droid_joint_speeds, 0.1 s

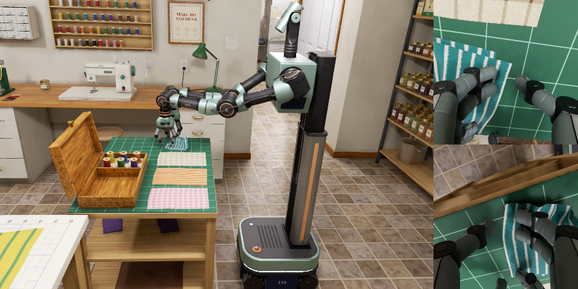R joints 51 -19 50 -10 -102 -152, 638 -53 887, 1 4 -100, -96 27 0, 21, tips 0 -20 146, 12 19 147, -12 18 147. L joints 60 -17 35 -7 -95 -160, 661 52 887, 0 -4 -100, 100 10 0, 20, tips 0 19 145, 12 -19 147, -12 -18 147. Torso joints 699. Base. Camera 493 1678 1582, -5 -92 -40, -100 4 3

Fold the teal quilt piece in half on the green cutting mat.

[0.05, 0.00, -0.14, -0.01, 0.07, 0.02, 0.84, 0.000, 0.000, 0.000, 0.000, 0.000, 0.000, 0.000, 0.000, 0.000, 0.07, 0.00, -0.19, 0.00, 0.09, 0.07, 0.84, 0.000, 0.000, 0.000, 0.000, 0.000, 0.000, 0.000, 0.000, 0.000, 0.000, 0.000, 0.000, 0.00]
